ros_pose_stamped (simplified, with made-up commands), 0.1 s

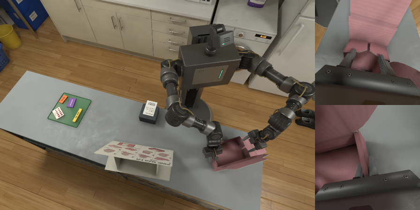R 623 -65 19, 39 6 -92, 13 -99 -1, 10. L 577 160 79, 5 -30 -95, 99 14 1, 66. Base. Camera 840 -419 1261, -47 4 -88, 13 99 -2
right_pose: {position: {x: 0.6227, y: -0.0651, z: 0.0186}, orientation: {x: -0.977, y: -0.063, z: -0.202, w: 0.017}}
right_gripper: {position: 0.0098}
left_pose: {position: {x: 0.5765, y: 0.1597, z: 0.0791}, orientation: {x: 0.650, y: 0.744, z: -0.099, w: 0.118}}
left_gripper: {position: 0.0656}
base: {forward: 0.0000, left: 0.0000, turn_left: 0.000}

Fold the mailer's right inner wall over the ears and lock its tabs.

right_pose: {position: {x: 0.6250, y: -0.0654, z: -0.0078}, orientation: {x: -0.970, y: -0.064, z: -0.232, w: 0.013}}
right_gripper: {position: 0.0086}
left_pose: {position: {x: 0.5773, y: 0.1604, z: 0.0666}, orientation: {x: 0.650, y: 0.745, z: -0.095, w: 0.114}}
left_gripper: {position: 0.0706}
base: {forward: 0.0001, left: 0.0000, turn_left: 0.000}
